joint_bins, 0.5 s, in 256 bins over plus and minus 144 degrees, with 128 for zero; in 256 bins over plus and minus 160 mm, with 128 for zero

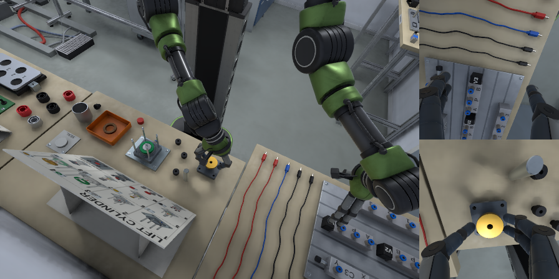R joints -46 23 50 32 -46 125, 434 208 48, -1 -3 -100, -10 -99 3, 48, tips 0 -33 145, 12 33 147, -12 32 147. L joints 41 32 51 -27 -113 -45, 442 594 139, 0 0 -100, -100 0 0, 126, tips 0 75 145, 12 -74 147, -12 -74 147. Torso joints 845. Base. Camera 807 267 726, -56 -12 -82, -35 93 10

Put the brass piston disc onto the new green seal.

128 128 128 128 128 128 51 128 134 126 128 125 126 128 125 126 128 128 128 128 128 128 255 128 128 128 128 128 128 128 128 128 128 128 128 128
